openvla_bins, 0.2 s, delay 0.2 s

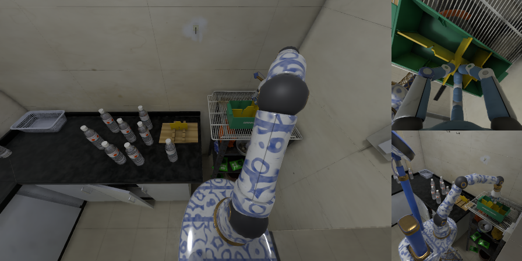R 347 -152 713, 0 50 87, 100 -1 0, 8, tips 0 -12 146, 8 8 144, -9 8 145. Base. Head 0 52. Camera 849, 0 -62 -78

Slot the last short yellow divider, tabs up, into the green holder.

100 121 131 130 113 107 51 128 129 129 129 127 128 128 128 128 128 128 128 128 128
